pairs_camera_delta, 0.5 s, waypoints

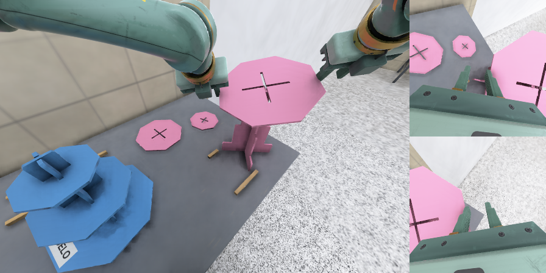R 309 -152 358, 23 10 97, 97 -9 -22, 34. L 14 -125 421, 19 10 98, 98 -10 -18, 34. Base. Head 0 46. Camera 465, 0 -70 -72

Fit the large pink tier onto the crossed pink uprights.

R: position x=-5 y=+8 z=+10 rotation rx=-3.5 ry=-4.1 rz=+2.4 grip=+2 | L: position x=+5 y=-3 z=-8 rotation rx=-3.1 ry=-1.1 rz=+2.2 grip=+2 | base forward=+0 left=+0 turn_left=+0.0
